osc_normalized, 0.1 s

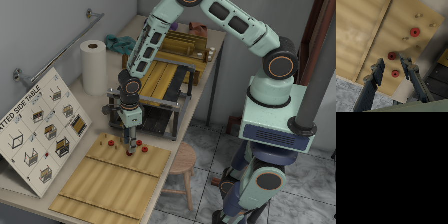R 483 137 65, 0 0 -100, 65 -76 0, 41. Camera 135 1094 1049, 17 -76 -63, -96 -27 7

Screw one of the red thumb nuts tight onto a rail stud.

[0.000, 0.000, -0.047, 0.000, 0.000, 0.000, 0.40]
